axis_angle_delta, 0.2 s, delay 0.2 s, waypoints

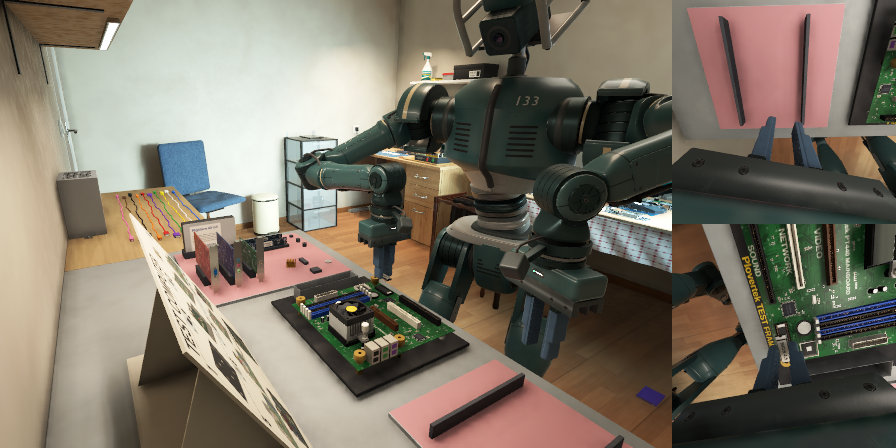R 339 -122 80, 0 1 -100, 96 -28 0, 15. L 476 229 131, -1 1 -100, -52 -85 0, 24. Base. Camera 1000 318 443, -71 -63 -31, -66 75 1

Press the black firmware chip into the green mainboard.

right position: -0.1 0.5 -1.1; rotation: 0.87 0.18 -0.45 0.3; gripper: 0.8
left position: 0.0 -0.1 0.1
base: -0.1 0.0 0.0
